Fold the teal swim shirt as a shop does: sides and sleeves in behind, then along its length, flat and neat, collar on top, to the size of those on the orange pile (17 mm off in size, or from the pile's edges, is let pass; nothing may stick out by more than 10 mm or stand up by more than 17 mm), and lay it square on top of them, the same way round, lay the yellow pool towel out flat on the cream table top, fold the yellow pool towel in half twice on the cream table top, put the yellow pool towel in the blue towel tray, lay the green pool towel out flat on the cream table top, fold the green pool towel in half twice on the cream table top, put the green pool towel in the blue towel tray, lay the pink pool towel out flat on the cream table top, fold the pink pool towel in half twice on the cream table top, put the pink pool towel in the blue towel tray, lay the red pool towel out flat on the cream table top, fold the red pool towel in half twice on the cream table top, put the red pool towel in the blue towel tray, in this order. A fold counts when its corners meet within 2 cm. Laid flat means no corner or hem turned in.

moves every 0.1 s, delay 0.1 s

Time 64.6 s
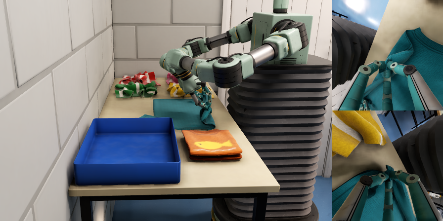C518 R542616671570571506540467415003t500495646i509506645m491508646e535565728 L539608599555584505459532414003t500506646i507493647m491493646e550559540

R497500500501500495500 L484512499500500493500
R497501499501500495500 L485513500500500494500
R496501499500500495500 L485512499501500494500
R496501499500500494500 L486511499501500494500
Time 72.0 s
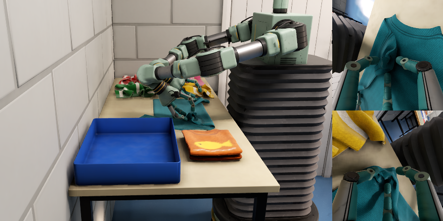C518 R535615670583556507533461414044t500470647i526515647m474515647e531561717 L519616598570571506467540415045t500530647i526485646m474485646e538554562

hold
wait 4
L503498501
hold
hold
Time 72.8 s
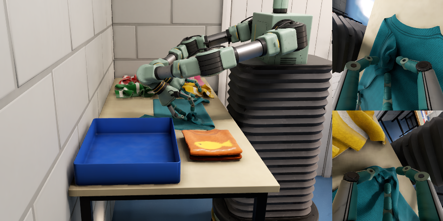C518 R534615670583556507533461414044t500470647i526515647m474515647e531561717 L519616598570571506467540415045t500530647i526485646m474485646e538554562

L502499500
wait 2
R501497500500500501500t500495500i505503500m495503500 L501497500t500506499i505497500m495497500
R500495500499500502500t500487500i511507500m489507500 L500496500500500501500t500513499i511494500m489494500
R499493500498500504500 L498494500501500503500t500512500
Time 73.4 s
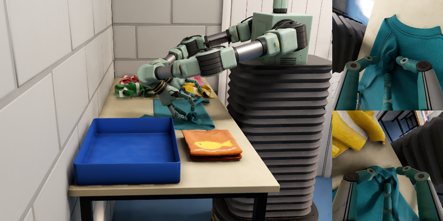C518 R534615670583556507533462414046t500469647i527515647m473515647e531561717 L519616598570571506467540415046t500531647i527484647m473484646e538554562

R498492500498499505500 L498493500501501504500
R497490500497499506500 L497491500501501505500i503498500
R497490500497498507500 L497491500501502505500
R498489500496498508500e501497508 L497490500501502506500
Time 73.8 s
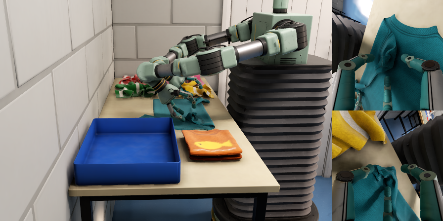C518 R533614670580560506536461415069t500457647i537522647m464521647e531559719 L518614598568573506465540415069t500543647i537479647m464479646e538553561

R498489500496497509500 L497490500501503506500
R499488500495496509500 L498489500501503507500
R499488500495495510500 L499489500502503508500
R500488500494494510500 L500488500502504509500
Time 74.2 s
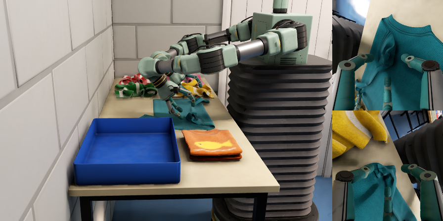C518 R532611670574567506542461418070t500457647i537522647m463522647e531558722 L516612598563577505460538417070t500543647i537479647m463479646e538551559

R501489500494494511500 L501488500503505509500
R502489500493493511500 L502488501503506509500
R503489501493492512500 L503489500503507510500e505498488
R504488501493490512500 L504489501503509510500e505499489
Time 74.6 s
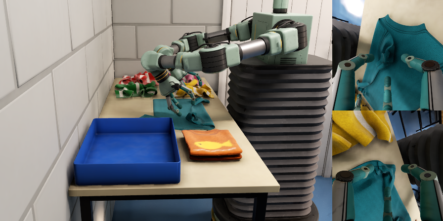C518 R532608670565576506552462424070t500457647i537522647m463522647e532556726 L516609598555583505452536420070t500543647i537479647m463479646e540549554

R505488501493489513500 L505489500503511511500
R506489501493487513500 L507489501504513511500
R507489501492486513500 L508489500504514512500
R508490501492484513500 L509489501504516512500
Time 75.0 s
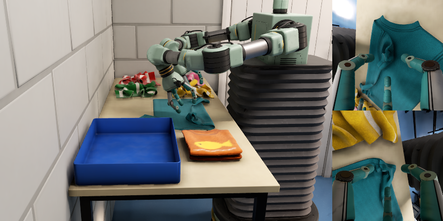C518 R532605670553585506565464433070t500457647i537522647m463522647e532554730 L516606598546589502439533428070t500543647i537479647m463479646e542549550

R509490501492483513500 L509489501504517512500
R510491501493482514500 L510490501504518512500
R510491501493482514500 L511490501504519512500
R511492501493481513500 L512491501504520512500
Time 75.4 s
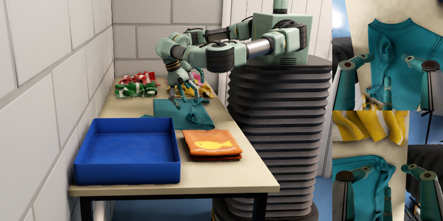C518 R534602671539592507581470449070t500457647i537522647m463522647e533551733 L519603598534594499424527441070t500543647i537479647m463479646e544547545

R512492502493481513500 L513491501504520512500
R512493502493481513500 L513492501504520512500
R512493502494481513500 L514492501504520511500
R512494502494482512500 L514493501503519511500
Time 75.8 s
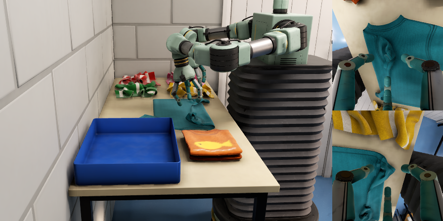C518 R537600671523597507593480470070t500457647i537522647m463522647e534549736 L522601598520598497410518461070t500543647i537479647m463479646e547545540

R512495502495482511500 L513494500503518510500
R512496502495484510500 L512495500503517509500
R511496502495485509500 L512495500503516508500
R510496502496487508500 L511496501502514508500
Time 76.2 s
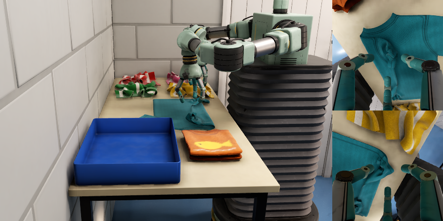C518 R540599671509600504599491490070t500457647i537522647m463522647e535547739 L525599598508600498402508481070t500543647i537479647m463479646e550544536

R508497501497489507500 L510496501502512507500
R506498501498493504500
hold
hold
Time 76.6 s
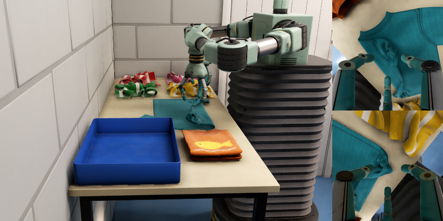C518 R542598672501600501600499503070t500457647i537522647m463522647e535546740 L528598599500600500400500495070t500543647i537479647m463479646e552544533

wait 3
L501499500
hold
L500499499
hold
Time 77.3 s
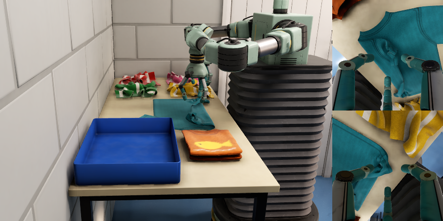C518 R543598672501600500600499504070t500457647i537522647m463522647e536546741 L528598599500600500400500496070t500543647i537479647m463479646e552544533

hold
hold
R502499499500502501500t500504500i496497500m504497500 L502499501500498501500t500496500i496502500m503502500
R502500498500504501500t500512500i490494500m511493500 L502500501500495501500t500488500i490506500m510506500
R503501497500507500500t500512500i489494500 L503502501500491502500t500488500i490506500
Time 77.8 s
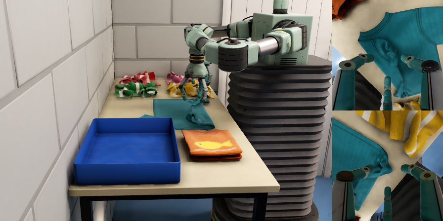C518 R543598672500600500600500503067t500459647i536521647m465521647e536546741 L528598599500600500400500495067t500541647i535479647m464480646e552544533

R504502496500509500500t500512500i489494500m511493500 L503502501500489502500t500488500i490506500m510506500
R504502495500511500500t500513500i489493500m511494500 L504503502501487503500t500487500i490506500m510506500
R504503495500512500500t500505499i494496498m506497498 L504503502501486503500t500494500i496503500m505502500
R504504495500513500500t500516494i481488491m520489491 L505504502501485504500t500490497i488507496m512506496
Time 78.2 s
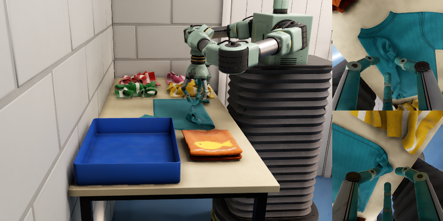C518 R543599670500600500600500493035t500475647i523513647m478513647e535548739 L529599599497600500402498483037t500525647i523487647m476487647e553545533

R505504495500514500500t500503499i496498499m504498499 L505504502501483504500t500497500i497502500m502501500
R505505494500515500500t500514495i484491492m516490492 L505505502501483504500t500492497i491505496m508505496
R505505494500515500500t500496503i506504504m494504504 L504505502501482504500t500482491i479512487m520512488
R505506494500516500500t500505499i494496498m506496498 L504506502501482504500t500498500i497501500m502501500
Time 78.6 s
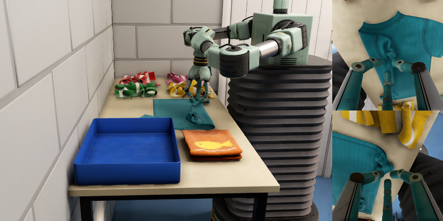C518 R544601669500600500597500477009t500485643i510506642m490505642e535550737 L530601599493600501406494465021t500518645i516491644m484490644e553548532

R504506494500516500500t500493503i509505505m490506505 L503506502501482504500t500492497i490506495m510506496
R504507495500516500500t500496502 L504507502502482504500t500512506i512493508m489494508
R505508495500516500500 L504508502502482505500i510494505m492495505
R505508495500516501500 L503508501502482505500m490494505
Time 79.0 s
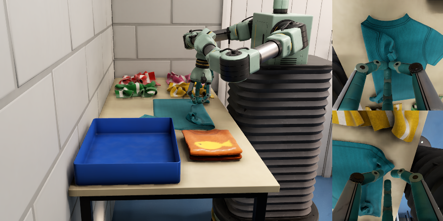C518 R545603667501600500592499461022t500481646i516509646m484509646e535554735 L530603600489599500416491447010t500514644i510494643m489494643e554552532

R504508495500515501500 L503508501501482505500
R504508496500515500500t500499500 L502508501502483505500
R503509497500514500500 L503509502502483505500e502507500
R503509498500514500500 L502509502502484505500e501502499
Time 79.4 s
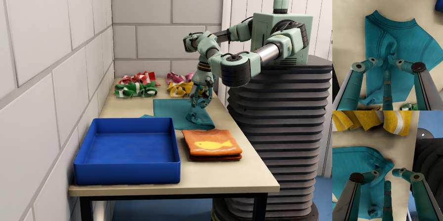C518 R546606665500600500584500446026t500479647i518510646m482511646e535558733 L531606600483599500428488432026t500521647i518490646m482489647e555556533

R502509498500513500500e503508500 L502509501502485504500e499498500
R502510499500513500500e503507500 L502509501502486504500e500501501
R502510499500512500500e503507501 L502510500502487504500e500501500
R501510500500512501500e503507502 L501510501502487505500e500501500
